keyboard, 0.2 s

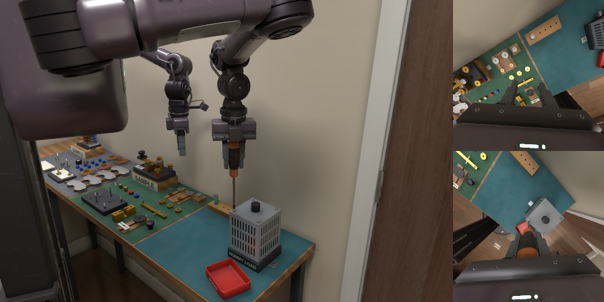R 15 346 815, -1 100 0, 100 1 9, 29. L -161 399 1068, 0 100 0, 24 0 -97, 44. Base. Camera 647, 0 36 93, 100 1 0

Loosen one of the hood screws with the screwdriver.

R> f2 q1 x29
